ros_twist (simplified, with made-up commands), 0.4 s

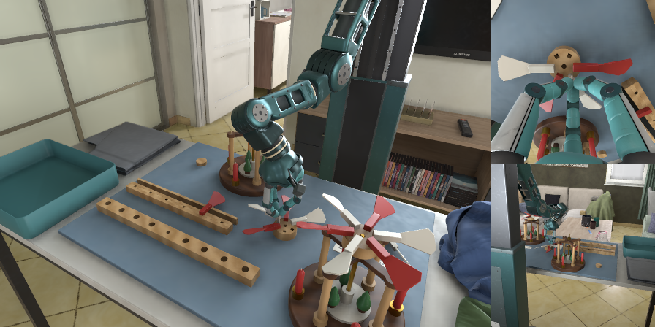R 457 -58 75, 0 -1 -100, 32 -95 1, 1, tips 0 -8 153, 8 5 153, -7 4 154. Base. Camera 1016 179 566, -74 -43 -52, -51 86 1

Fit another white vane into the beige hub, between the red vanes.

twist: {linear: {x: -0.002, y: 0.002, z: -0.035}, angular: {x: 0.02, y: 0.00, z: 0.07}}
gripper: {position: 0.000}
thumb: {thumb_x: 0.000, thumb_y: 0.005, thumb_z: -0.004}
index: {index_x: -0.004, index_y: -0.004, index_z: -0.006}
middle: {middle_x: 0.009, middle_y: -0.006, middle_z: -0.007}
cmd_vel: {linear: {x: 0.000, y: 0.000}, angular: {z: 0.000}}
